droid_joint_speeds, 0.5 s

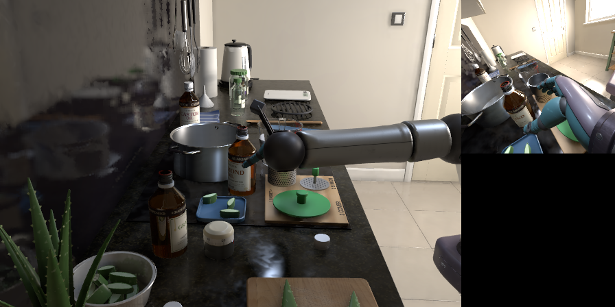R joints -20 44 -32 51 -45 101 156, 613 -153 131, 33 -74 -59, -87 -48 12, 88, tips 15 -5 125, 21 98 125, 4 98 125, -12 99 122, -28 99 105. Torso joints 479. Base. Camera 900 782 520, -20 -91 -37, -98 22 0

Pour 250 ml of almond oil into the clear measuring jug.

[0.07, 0.17, -0.07, -0.17, 0.02, 0.10, 0.25, 0.08, 0.000, 0.000, 0.000, 0.000, 0.000, 0.000, 0.000, 0.000, 0.000, 0.000, 0.000, 0.000, 0.000, 0.000, 0.000, 0.000, 0.000, 0.000, 0.000]
